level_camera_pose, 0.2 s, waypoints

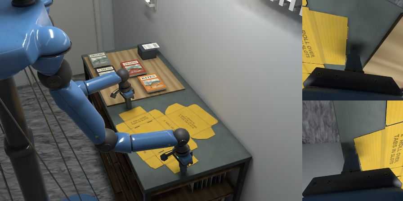R 162 1168 1047, 12 99 7, -49 0 87, 0. L -122 1168 1543, 12 99 7, -51 0 86, 0. Base. Camera 1189, 0 59 81, 100 -1 0
R540792512512599507451500587000 L470792636512599507449500586000 B500500500

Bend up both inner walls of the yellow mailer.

R547793515511599507445500583000 L467794634512599508444500583000
